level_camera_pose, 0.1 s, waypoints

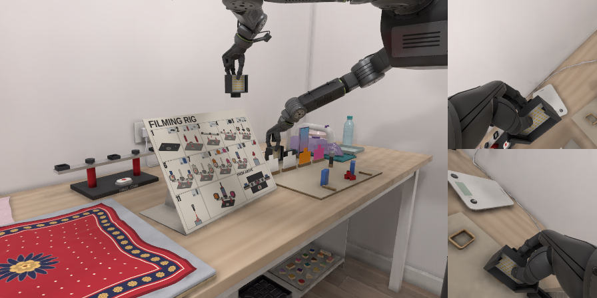R 213 276 1249, 0 100 0, -64 0 77, 14, tips 13 23 105, 20 49 106, 6 51 105, -8 33 55, -18 33 50. L 41 -20 1096, 0 100 0, 64 0 -77, 12, tips 13 -26 104, 20 -50 106, 5 -50 105, -8 -36 47, -19 -36 42. Base. Camera 356, 0 22 98, 100 -1 0
R553569562500600500436500577014t500500500i500500500m500500500r500500500l500500500 L510495524500600500564500423012t500500500i500500500m500500500r500500500l500500500 B500500500

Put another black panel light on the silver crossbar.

R553567562500600500436500577000t501513496i499493498m499497498r500500498l501500499 L510495524500600500564500423000t502489497i499506498m500504498 B500499500
